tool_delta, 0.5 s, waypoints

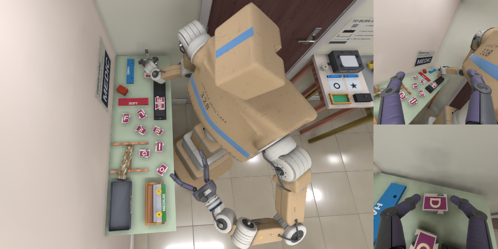R -179 1209 865, -20 66 73, 96 0 26, 61, tips 0 -40 146, 0 38 146. L 55 822 112, -57 7 82, 73 -42 54, 126, tips 0 75 146, 0 -74 147. Base. Camera 1258, 6 95 32, 100 -7 0

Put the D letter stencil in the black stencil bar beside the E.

R479500518500500500504t500498500i500503500 L500500500500500500500 B500500500
